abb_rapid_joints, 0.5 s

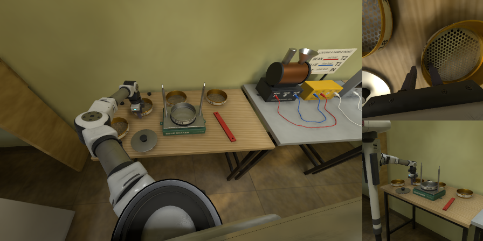R joints -39 88 108 57 81 73 81, 885 131 27, 1 0 -100, 99 -14 1, 30. Torso joints 688. Base. Camera 245 -16 675, 63 -13 -77, -20 -98 0
MoveAbsJ [-38.9,88.3,108.4,56.9,81.2,73.2,80.9], vmax, fine, tool0;
g_MoveTo 30.4;
Set_torso [687.7];
Set_base [0.0,0.0,0.0];

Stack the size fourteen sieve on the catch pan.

g_MoveTo 0.4;
